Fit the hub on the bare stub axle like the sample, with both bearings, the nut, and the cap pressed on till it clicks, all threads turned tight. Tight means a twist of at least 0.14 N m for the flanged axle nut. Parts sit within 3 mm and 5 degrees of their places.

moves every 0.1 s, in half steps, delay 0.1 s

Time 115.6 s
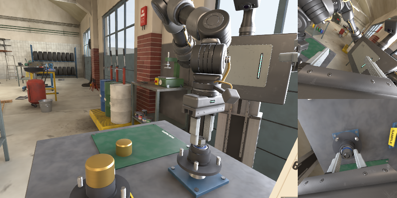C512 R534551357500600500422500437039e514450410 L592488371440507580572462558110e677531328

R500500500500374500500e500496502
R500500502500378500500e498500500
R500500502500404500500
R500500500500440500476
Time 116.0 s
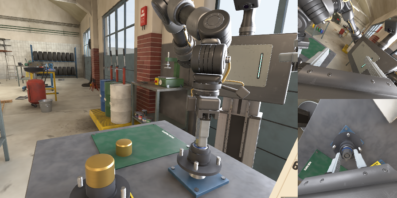C512 R534551357500600500499500400039e514450409 L592488371440507580572462558110e678531328

R500500500500486500500
R500500500500528500500
R500500500500574500500
R498500500500606500500
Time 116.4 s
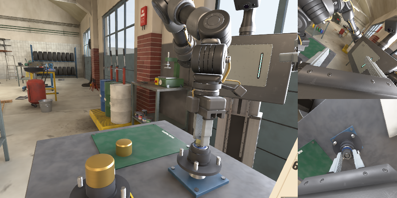C512 R534551357500600500520500402032e514450409 L592488371440507580572462558110e678531328

R500500498500622500500
R500500500500628500500
R500500500498628500500
R500500500498630500500
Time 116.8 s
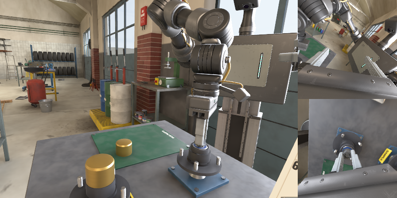C512 R534551357500600501450500414024e510455409 L592488371440507580572462558110e678531328

R500500500500628500500
R500500500500628500500
R500500500500628500500e494512499
R500500500500628500500e500502500
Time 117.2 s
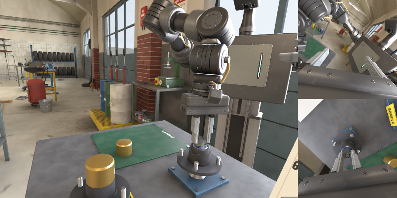C512 R534551357500600500400500497023e506462408 L592488371440507580572462558110e678531328

R500500500500626500500e502498500
R500500500500626500500e502496500
R500500500500628500500
R500500500500628500500e502500498
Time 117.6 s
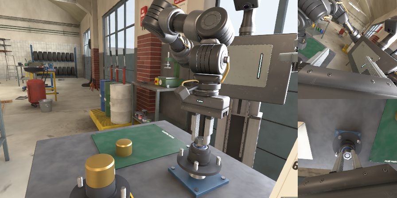C512 R534551357500600500435500576023e506462409 L592488371440507580572462558110e677531328

R500500498500630500500e502500498
R500500498500628500500e504496498
R500500498500628500500e502500498
R500500498500628500500e502500498
